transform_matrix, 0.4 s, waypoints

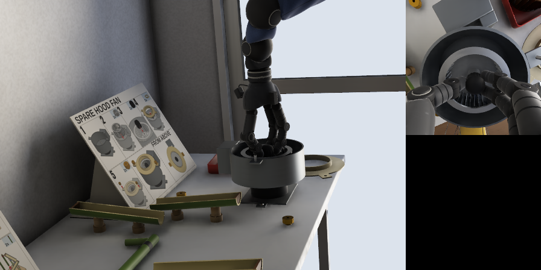R 730 -276 924, 0 -1 -100, -35 -94 1, 23, tips 0 -23 176, 15 22 178, -15 24 178. Base. Camera 38 1237 1412, 48 -84 -26, -87 -48 -9
matrix: 0.936 -0.351 -0.004 0.730 -0.351 -0.936 -0.009 -0.276 -0.001 0.010 -1.000 0.924; gripper: 0.023; thumb: 0.000 -0.023 0.176; index: 0.015 0.022 0.178; middle: -0.015 0.024 0.178
base: 0.000 0.000 0.000

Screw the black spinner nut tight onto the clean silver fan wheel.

matrix: 0.401 -0.916 -0.005 0.731 -0.916 -0.401 -0.004 -0.278 0.001 0.006 -1.000 0.924; gripper: 0.008; thumb: 0.000 -0.009 0.171; index: 0.015 0.012 0.175; middle: -0.015 0.014 0.175
